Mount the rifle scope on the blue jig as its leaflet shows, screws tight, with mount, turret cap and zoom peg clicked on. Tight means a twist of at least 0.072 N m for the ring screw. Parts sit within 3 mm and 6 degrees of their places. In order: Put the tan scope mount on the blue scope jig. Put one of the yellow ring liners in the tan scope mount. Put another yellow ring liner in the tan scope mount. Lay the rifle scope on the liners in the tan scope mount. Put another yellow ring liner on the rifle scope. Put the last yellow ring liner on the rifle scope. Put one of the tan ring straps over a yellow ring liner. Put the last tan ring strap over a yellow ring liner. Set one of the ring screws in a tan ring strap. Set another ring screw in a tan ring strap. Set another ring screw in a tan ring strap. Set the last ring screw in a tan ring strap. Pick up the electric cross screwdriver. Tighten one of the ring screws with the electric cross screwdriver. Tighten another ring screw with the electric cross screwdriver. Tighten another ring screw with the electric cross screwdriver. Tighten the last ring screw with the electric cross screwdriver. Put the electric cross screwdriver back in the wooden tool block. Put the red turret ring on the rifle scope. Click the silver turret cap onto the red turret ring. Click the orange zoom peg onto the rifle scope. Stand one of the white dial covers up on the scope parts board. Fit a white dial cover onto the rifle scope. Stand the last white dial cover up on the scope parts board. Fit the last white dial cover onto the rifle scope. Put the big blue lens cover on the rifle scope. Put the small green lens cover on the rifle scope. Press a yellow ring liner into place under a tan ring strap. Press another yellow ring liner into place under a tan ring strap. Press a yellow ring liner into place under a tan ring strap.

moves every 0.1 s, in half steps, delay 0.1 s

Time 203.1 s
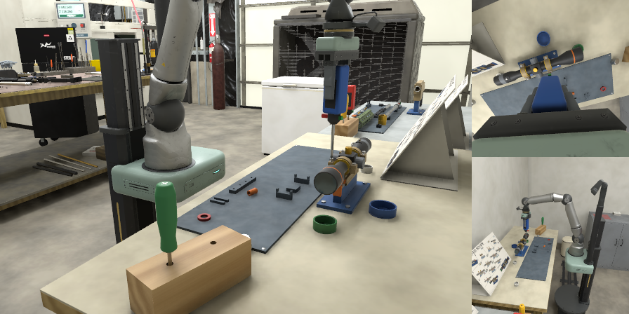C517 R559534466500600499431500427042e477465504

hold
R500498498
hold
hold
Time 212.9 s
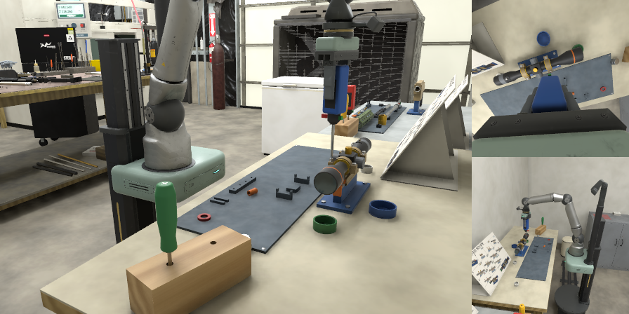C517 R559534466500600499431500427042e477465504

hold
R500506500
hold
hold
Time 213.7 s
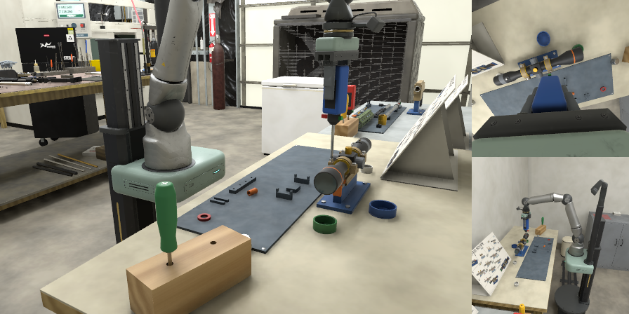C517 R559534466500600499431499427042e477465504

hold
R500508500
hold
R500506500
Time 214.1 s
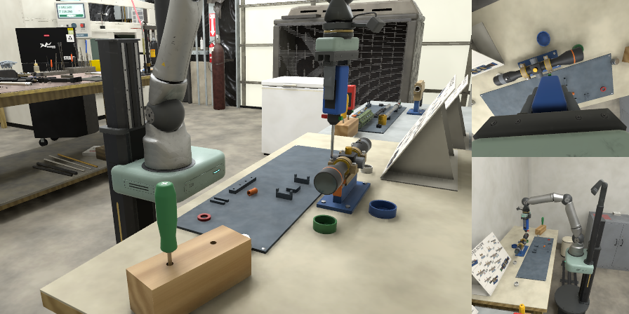C517 R559534466500600499431499427042e477465504

R500498498
hold
R500498500
hold
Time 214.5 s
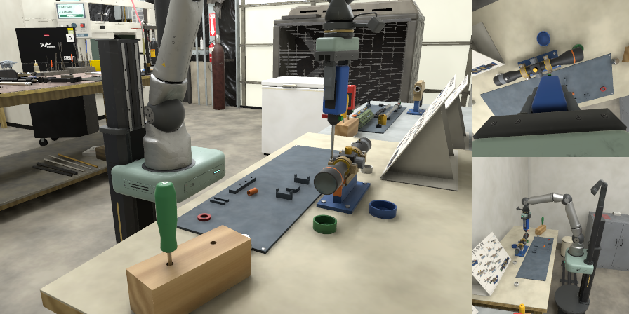C517 R559534466500600500431500427042e477465504

hold
R500500500
R500504500
R500508500
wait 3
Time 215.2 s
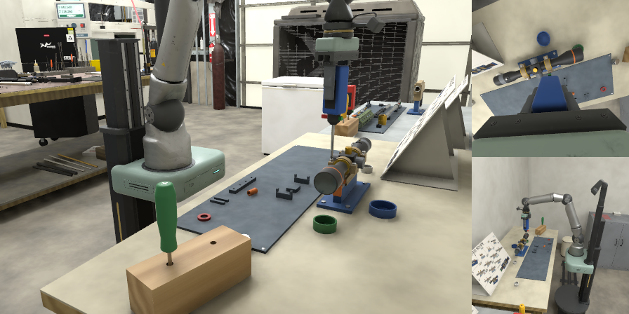C517 R559534466500600499431500427042e477465504

hold
hold
hold
hold
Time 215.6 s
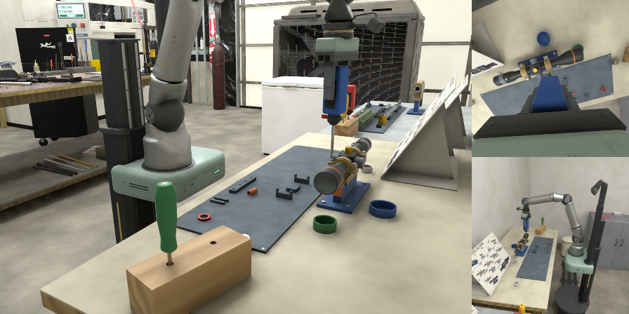C517 R559534466500600499431500427042e477465504

hold
hold
hold
hold
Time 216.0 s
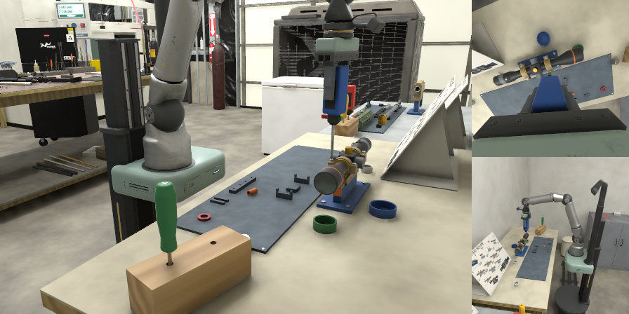C517 R559534466500600499431500427042e477465504

hold
hold
hold
hold
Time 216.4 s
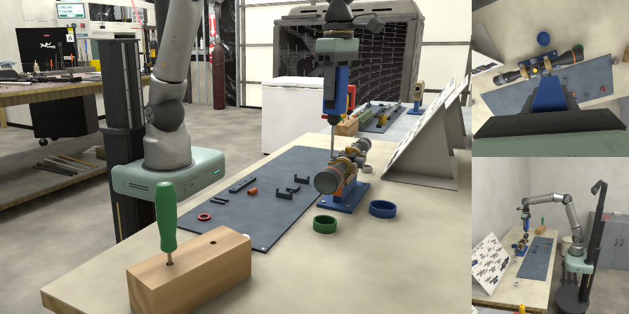C517 R559534466500600499431500427042e477465504

R500508500
hold
hold
hold
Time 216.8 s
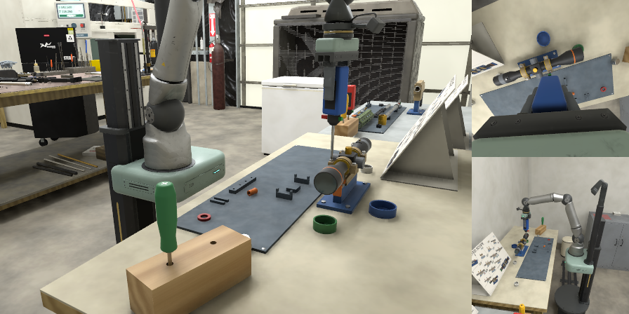C517 R559534466500600499431500427042e477465504

hold
hold
hold
hold
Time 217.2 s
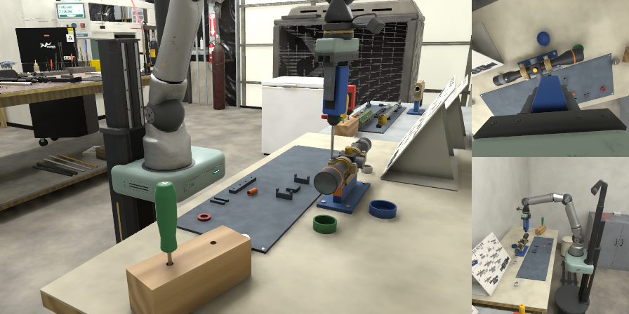C517 R559534466500600499431500427042e477465504

hold
hold
R500508498502500500500
hold
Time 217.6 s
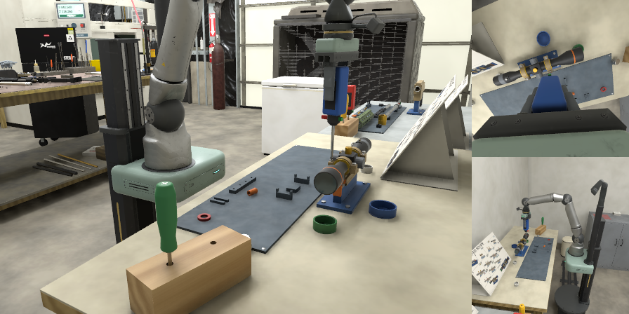C517 R559535466500600499431500427042e477465504

hold
hold
R500506500
hold
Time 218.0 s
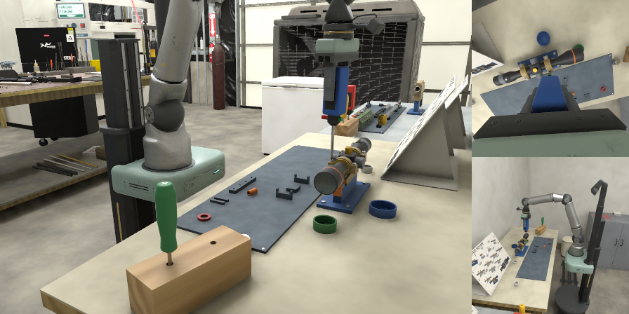C517 R559535466500600500431500427042e477465504

hold
R500508500
hold
hold
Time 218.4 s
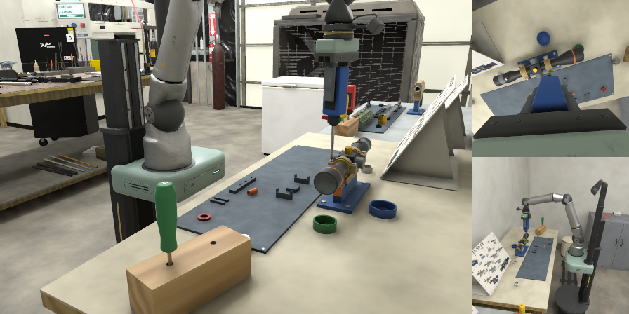C517 R559535466500600500431500427042e477465504

hold
hold
hold
hold
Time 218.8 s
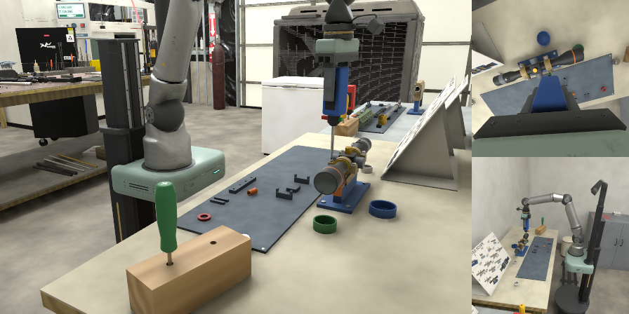C517 R559535466500600500431500427042e477465504

hold
hold
R500506500
hold
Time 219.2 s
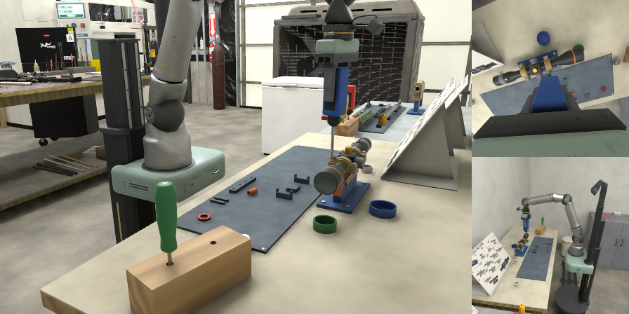C517 R559535466500600500431500427042e477465504

hold
hold
hold
R500508500
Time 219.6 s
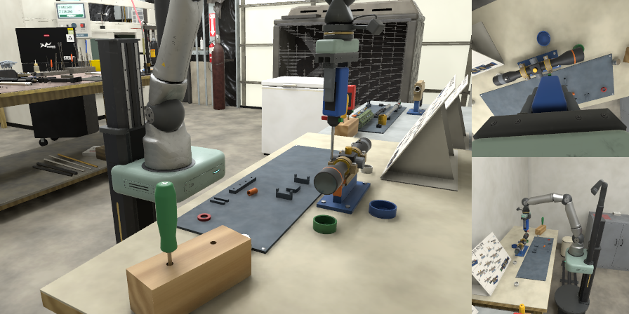C517 R559535466500600500432500427042e477465504

hold
hold
R500506500
hold
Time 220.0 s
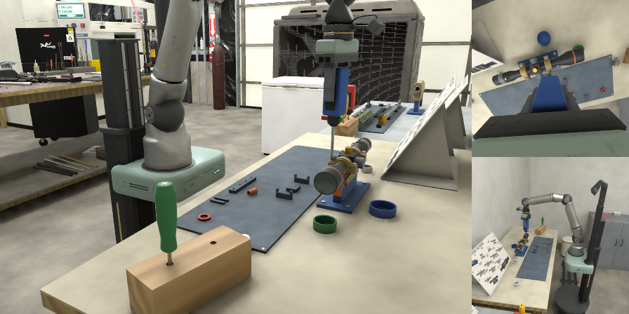C517 R559535466500600500432500426042e477465504

hold
hold
R500498500500500500500
hold
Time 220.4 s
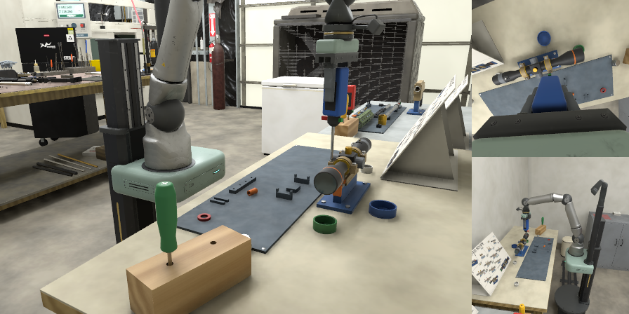C517 R559535466500600500433500426042e477465504

hold
hold
hold
hold
hold
hold
R500496500
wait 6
R500482500
R500470500
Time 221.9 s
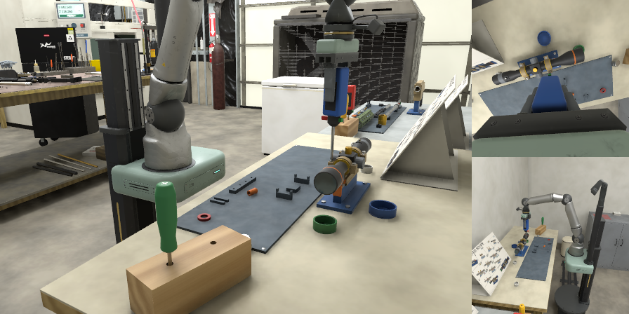C517 R559535466500600500433500426042e477465504

R504460504
R511470509
R530470519
R549468531
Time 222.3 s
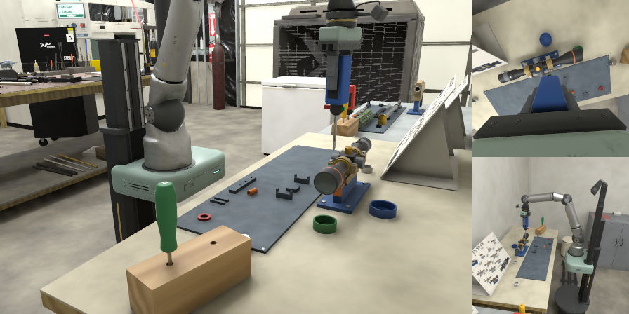C517 R561528467500600500433500426042e478465505

R570480543
R580498547
R572520543
R555534533
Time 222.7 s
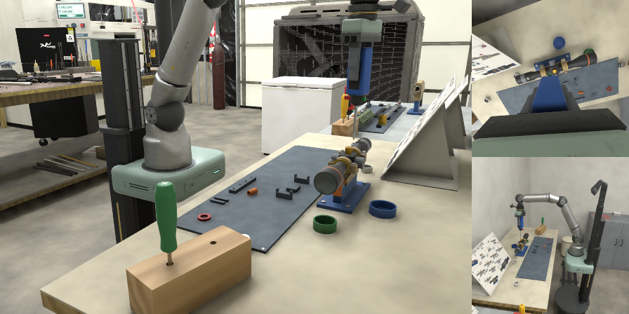C517 R576525477500600500433500426042e488470503

R530532519
R513524509
hold
R500502500
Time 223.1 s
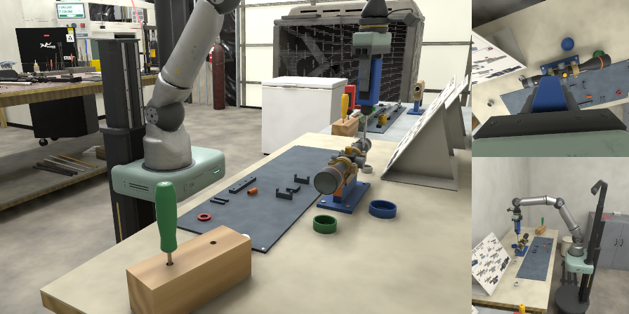C517 R582532480500600500433500426042e495473502

hold
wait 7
R500496500
hold
R500496500
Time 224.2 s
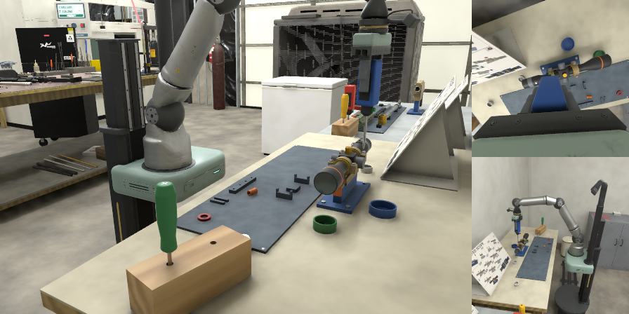C517 R582532480500600500433500426042e495473502

hold
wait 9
R500500500
R500502500
R500502500
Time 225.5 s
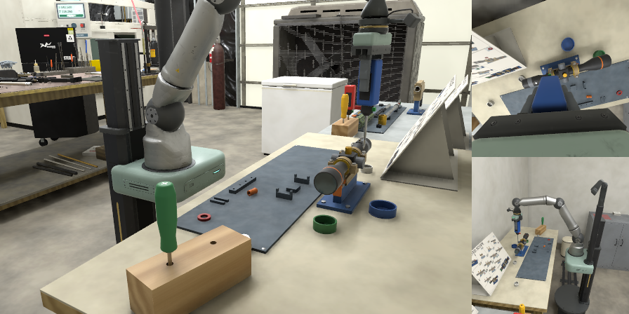C517 R583532480500600500433500426042e495473502

R500502500
R500502500
R500502500
R498502500
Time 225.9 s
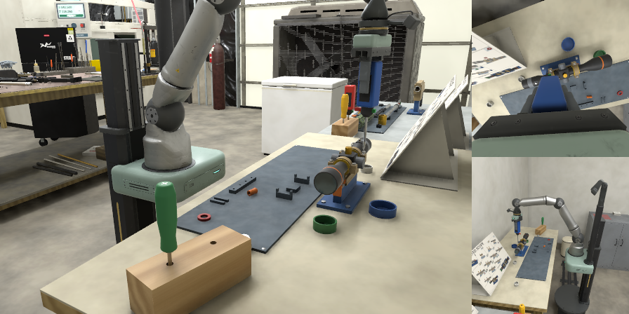C517 R583533480500600500433500426042e495473502

hold
R500500500
R500502500
R500504500
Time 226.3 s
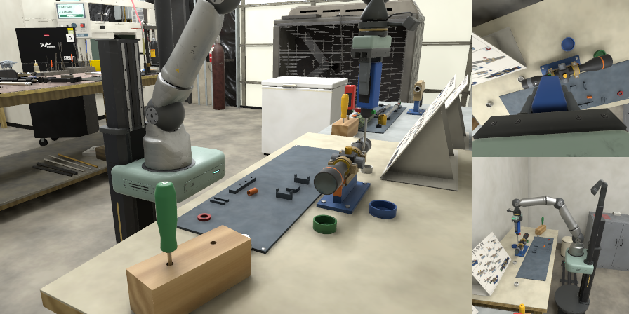C517 R583533480500600500433500426042e495473502

hold
R500502500
hold
hold
